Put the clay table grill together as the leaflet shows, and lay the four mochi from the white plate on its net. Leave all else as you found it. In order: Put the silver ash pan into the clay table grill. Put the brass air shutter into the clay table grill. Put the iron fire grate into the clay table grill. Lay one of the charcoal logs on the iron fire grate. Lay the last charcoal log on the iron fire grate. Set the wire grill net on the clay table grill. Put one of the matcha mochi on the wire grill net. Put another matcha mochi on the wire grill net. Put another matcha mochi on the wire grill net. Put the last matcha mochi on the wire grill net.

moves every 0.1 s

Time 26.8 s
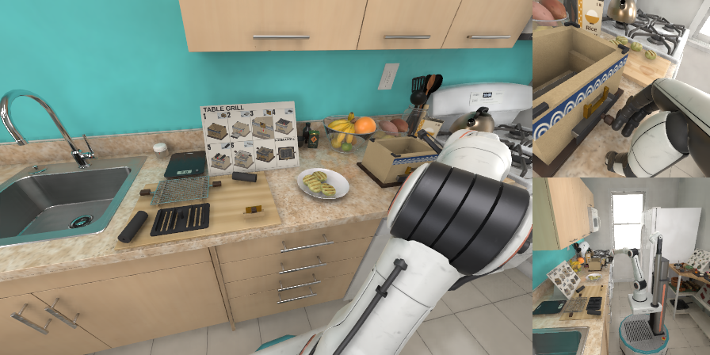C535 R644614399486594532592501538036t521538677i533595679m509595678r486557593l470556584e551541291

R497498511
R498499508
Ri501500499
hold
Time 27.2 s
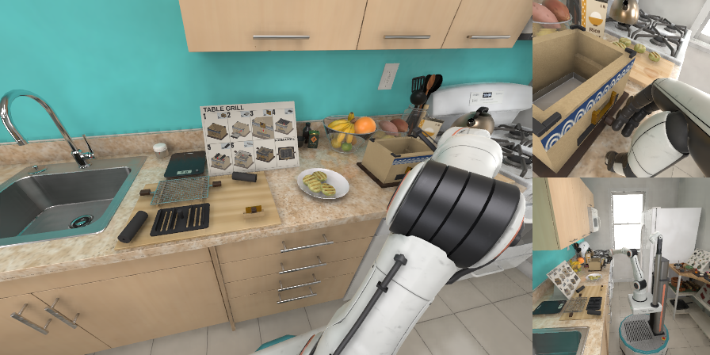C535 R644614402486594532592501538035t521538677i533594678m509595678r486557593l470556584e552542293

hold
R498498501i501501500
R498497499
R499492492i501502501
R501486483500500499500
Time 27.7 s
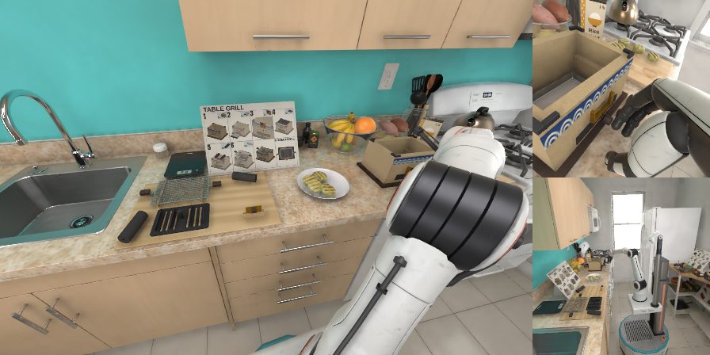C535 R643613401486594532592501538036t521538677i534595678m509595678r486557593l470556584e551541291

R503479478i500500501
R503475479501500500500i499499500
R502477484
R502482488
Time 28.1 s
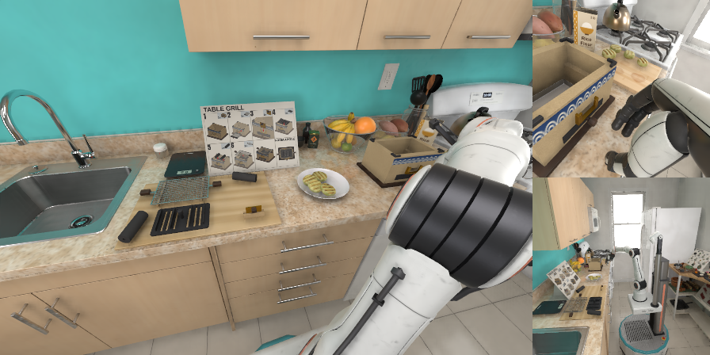C535 R645602392487593533593500538036t521538677i534595678m509595678r486557593l470556584e548539286

R500490494
hold
hold
R500499500
Rt500495501i500508502m500495496
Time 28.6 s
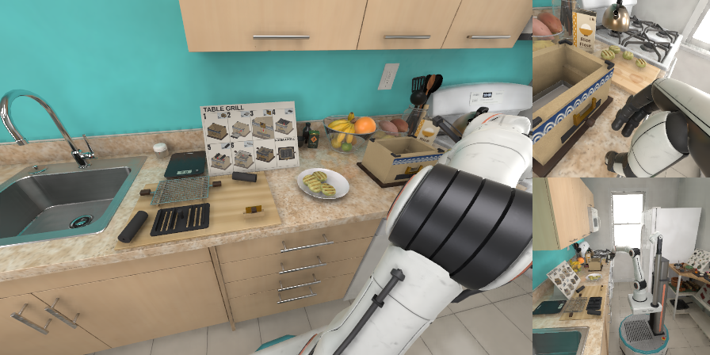C535 R645601392487593533592500538036t521538677i534595678m509595678r486557593l470556584e548539286

Rt500479503i497526503m499477480
Rt500460502i494537502m499470456
Rt500456498i491542497m500473443
Rt500467495i492527495m501488455
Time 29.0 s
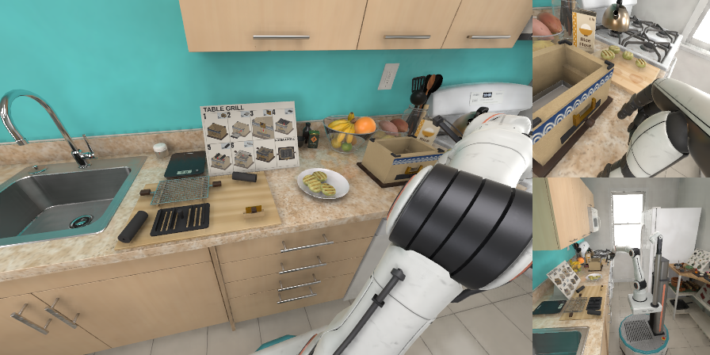C535 R645601391487593533593500538076t521501679i528634681m507563634r486557593l470556584e548539286

Ri494515496m501500475
Rm501501489
Rm500501494
hold
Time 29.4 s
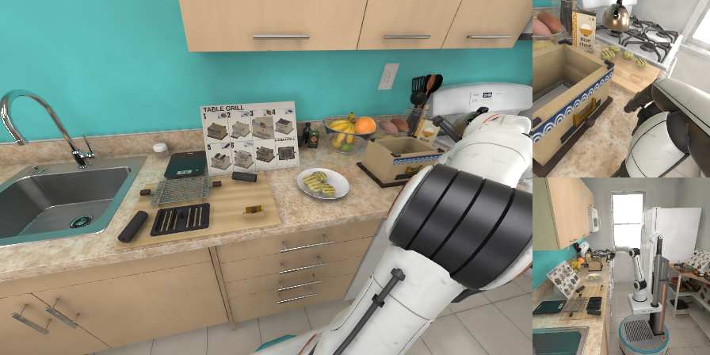C535 R645601391487593533593500538099t521484675i522648676m509562607r486557593l470556584e548539286

hold
hold
hold
R487494502t500511502i499488502
R475487505501501500500t500517502i499482502
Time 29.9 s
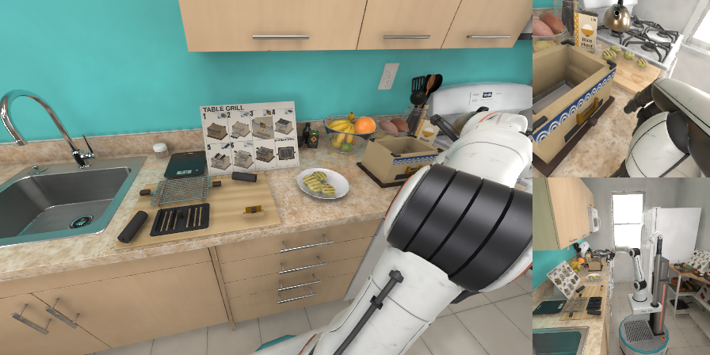C535 R642599392486593533593500538090t521490676i521641678m508562606r486557594l470556584e546539285

R463481507502502500500t500516501i500483501
R457479509503502501500t500511500i500488500
R453477510503502501500t500510500i500488500
R453477510502502501500t500513500i500487500
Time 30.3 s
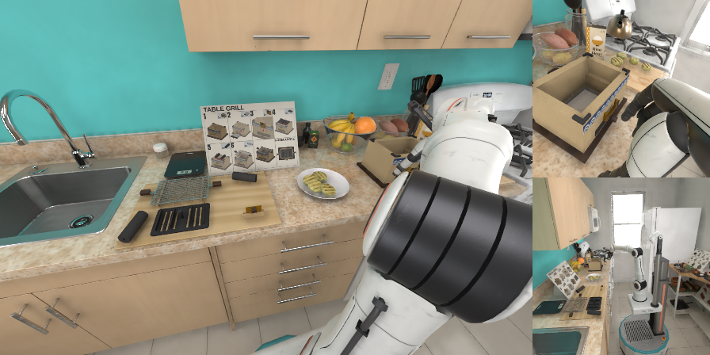C535 R624590396488592538594499534064t521507677i521622678m508562606r486557594l470556584e537536279

R453477510502502502500t500512500i500488500
R454478510503501502500t500510500i500488500
R453479509503501502500t500509500i500488500
R452479508503501502500t500509500i500488500
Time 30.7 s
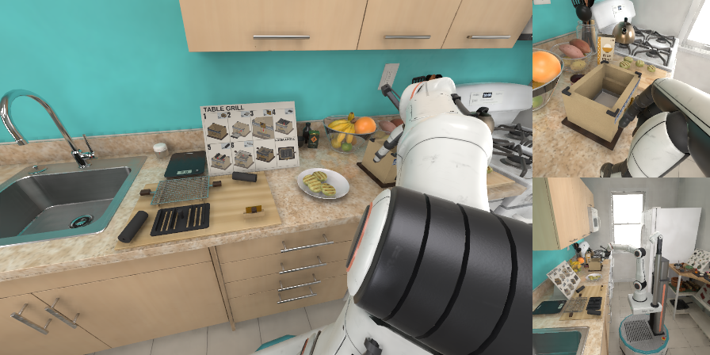C535 R603581401487589543595499531043t521520677i521607678m508562606r486557594l470556584e530535272

R451481505502501502500t500509500i500488500
R449485502502502502500t500510500i500490500
R448488498503502502500t500510500i500495500
R448491495503501502500t500506500i500499500
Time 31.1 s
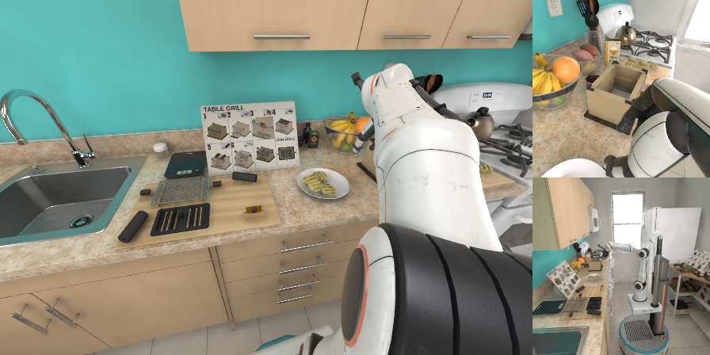C535 R582574401488587548596499527026t521532677i522597678m508562605r486557594l470556584e526535262

R449494491503501502500t501507498i501490498m500500498r500500499l500500499
R448497489502501502500t500502500i499498500m501500500r500500501l500500501
R449499487502501502500t500503499i500497499r499500500
R449500487502501502500t501513497i501490497m500500498r500501498l500500498
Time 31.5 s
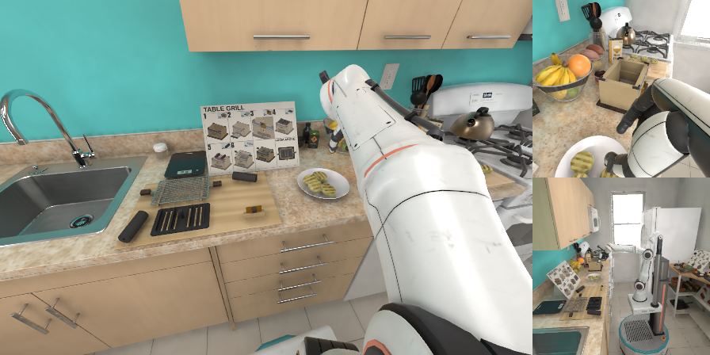C535 R559573396488584552597499524020t522537676i522593677m509562605r486557594l470556585e526537251

R449501486502501502500t500501500i500501500m499500501r500501500l500499500
R448501486502501502500t500501500i500499500m499500500
R448501486502501502500t500506499i500494499m500500497r500500498l501500498
R448501486502501502500t500498501i499504501m500500501r500500501l501500500
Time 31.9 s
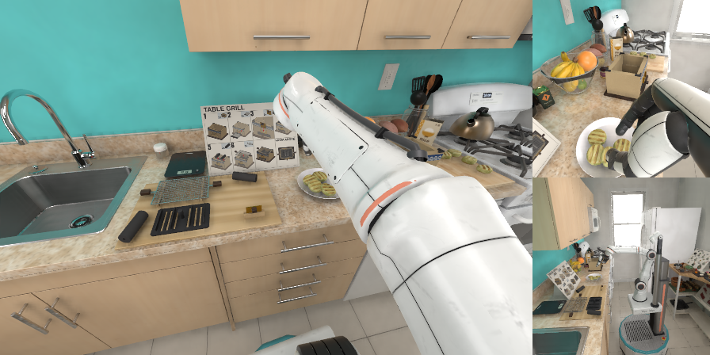C535 R537573390489582557598499521009t522544675i523587676m509561603r486557592l470555583e532538244

R449502486502501502500
R449502486502501502500t499493502l500500502
R450505483502501502500
R452509480502501502500
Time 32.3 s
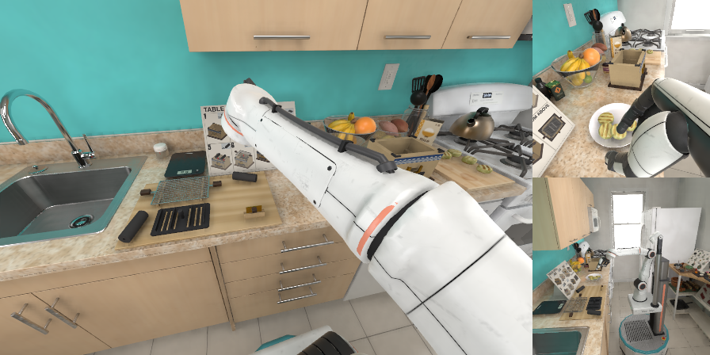C535 R516574383490578561598499517019t521538677i522594678m509562606r486557594l470555585e540539246

R455514476502501502500
R459520472502501501500
R467526468502501501500
R473530465502501502500
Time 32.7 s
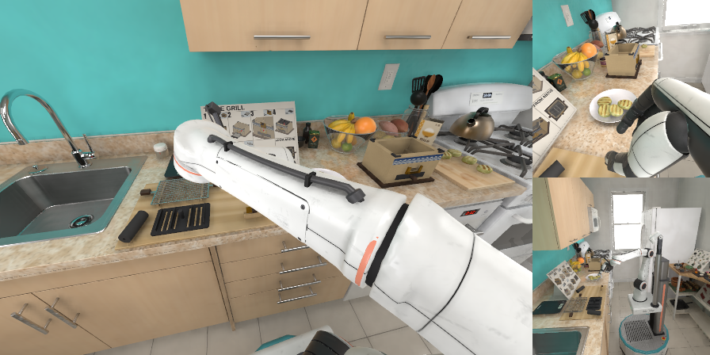C535 R499583371492575566599498514019t521538677i522594678m509562606r486558594l470555585e547539250

R479532464502501502500
R482534464501501501500
R485535464501501501500
R486532466501501501500
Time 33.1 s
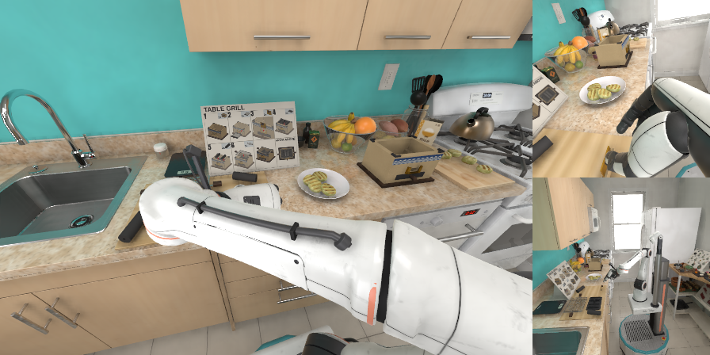C535 R492597355492571570599499512019t521538677i522594678m509562606r486558594l470555585e553539255

R489525474500501501500
R493518482499501501500i500501500
R497510491m499500500
R500504497
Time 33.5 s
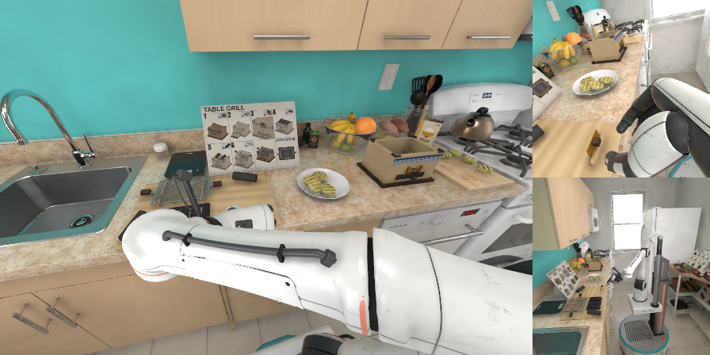C535 R489603349493570571599500510019t521538677i522595678m508562606r486558594l470555585e553539258

hold
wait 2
Ri501500500
hold
R501501501
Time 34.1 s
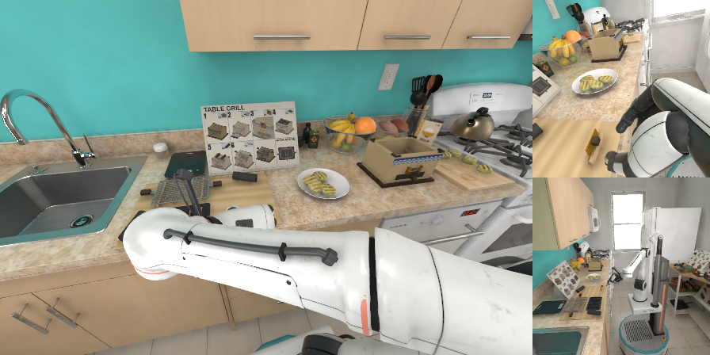C535 R489604349492571570599500510019t521538677i523595678m508562606r486558594l470555585e553539258

hold
R501500500
hold
hold
R503505511500497500500
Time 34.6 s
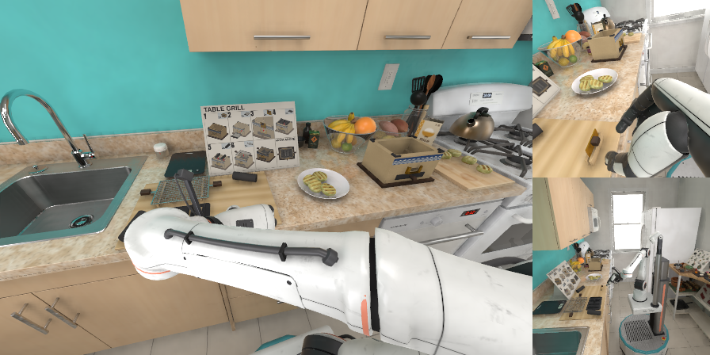C535 R489604349492571570599500511019t521538677i523595678m508562606r486558594l470555585e553539258

R506510522500494500500
R507512525500494500500
R505512523501496500500
R501513518501498500500
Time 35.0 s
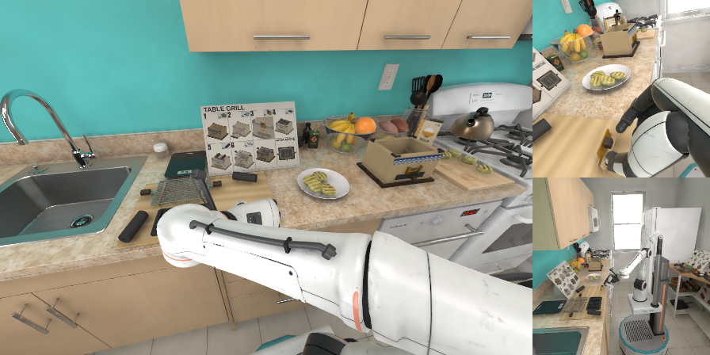C535 R491609360487571570598500518019t521538677i523595678m508562606r486558594l470555585e552539255

R499512514500499500500
R500507508
hold
hold
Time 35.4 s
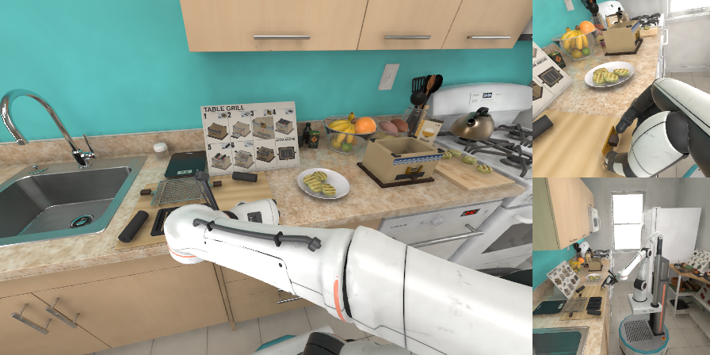C535 R490612362487571569598500519019t521538677i523595678m508562606r486558594l470555585e549538255

Rt500503500i499499500
Rt500506500i499497500
hold
Rt500505500i500496500
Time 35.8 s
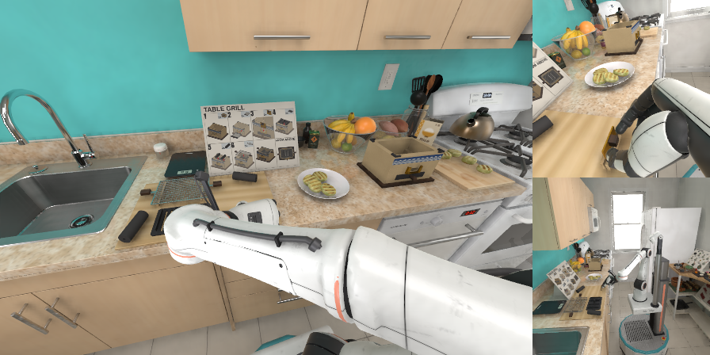C535 R490612362487571569598500519013t521543677i523593678m508561606r486558594l470555585e549538255

Rt500504500i500496500
Rt500504500i501496500
Rt500504500i501495500m499500500
Rt500504500i501495500
